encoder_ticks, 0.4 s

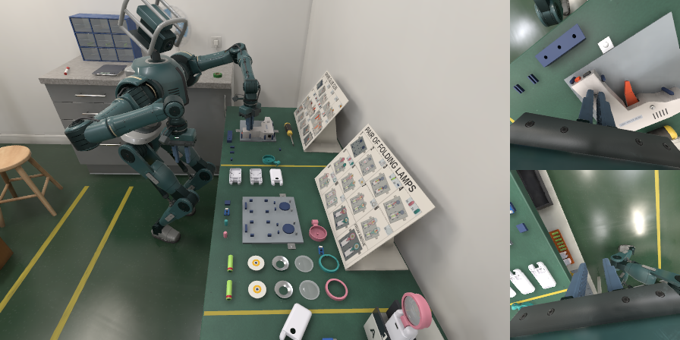R joints 122 90 -104 119 -81 105 109, 330 -409 120, 0 1 -100, -98 -19 -1, 29. L joints 109 13 -112 86 111 -75 38, 475 20 56, 0 0 -100, 48 88 0, 8. Torso joints 264. Base. Camera 761 -1130 695, -17 78 -61, 97 24 4
3432,3071,864,3399,1130,3240,3288,29,3293,2197,777,3026,3307,1195,2479,8,264,0,0,2048

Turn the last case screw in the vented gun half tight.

3431,3071,863,3399,1129,3239,3288,29,3253,2211,829,3024,3263,1156,1938,0,265,0,0,2048
